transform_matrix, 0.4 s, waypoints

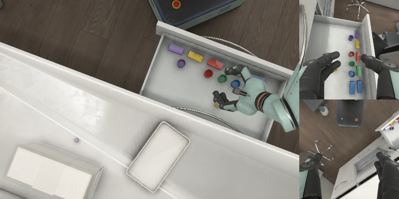R 532 19 499, 0 0 -100, 0 100 0, 152, tips 0 -92 177, 15 90 178, -15 90 178. L 281 644 175, 21 -50 -84, -65 -71 26, 60, tips 0 46 177, 15 -37 178, -15 -37 178. Camera 571 656 1218, -4 -7 -100, -91 41 1
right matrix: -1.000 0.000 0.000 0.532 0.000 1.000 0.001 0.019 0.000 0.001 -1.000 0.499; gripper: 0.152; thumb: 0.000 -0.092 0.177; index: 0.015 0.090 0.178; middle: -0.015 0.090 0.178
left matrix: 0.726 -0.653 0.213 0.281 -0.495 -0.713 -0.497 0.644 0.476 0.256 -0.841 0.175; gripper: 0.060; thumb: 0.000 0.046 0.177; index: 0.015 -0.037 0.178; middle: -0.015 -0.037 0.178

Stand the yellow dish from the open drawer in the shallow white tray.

right matrix: -1.000 -0.001 0.000 0.532 -0.001 1.000 0.000 0.019 0.000 0.000 -1.000 0.499
left matrix: 0.529 -0.751 0.396 0.259 -0.581 -0.660 -0.476 0.683 0.619 0.021 -0.785 0.093; gripper: 0.047; thumb: 0.000 0.038 0.177; index: 0.015 -0.034 0.178; middle: -0.015 -0.034 0.178
